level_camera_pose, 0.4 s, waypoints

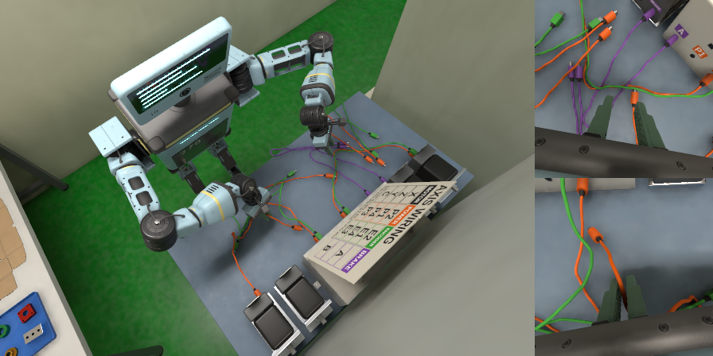R -73 1107 365, 35 90 -25, -59 0 -81, 10. L 186 1026 618, 41 91 -10, -25 0 -97, 31. Base. Camera 1198, -6 90 43, 100 7 0
R482777341535590475441500419010 L547757405541591490475500403031 B500500500

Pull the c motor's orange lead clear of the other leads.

R479778343531594484454500411005 L547757405541591489474500403031
